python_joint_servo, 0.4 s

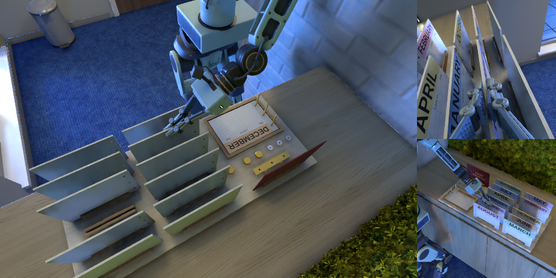R joints -22 42 -49 125 -72 25 143, 398 -363 161, 0 -84 -55, -100 0 0, 3. Torso joints 390. Base. Camera 723 -443 687, -41 26 -87, 49 87 3
arm.servo_j([-0.388, 0.741, -0.862, 2.175, -1.260, 0.432, 2.504])
arm.gripper.move(0.003)
torso.move(0.390)
base.move(0.000, 0.000, 0.000)

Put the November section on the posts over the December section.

arm.servo_j([-0.424, 0.537, -0.856, 2.165, -1.154, 0.605, 2.253])
arm.gripper.move(0.000)
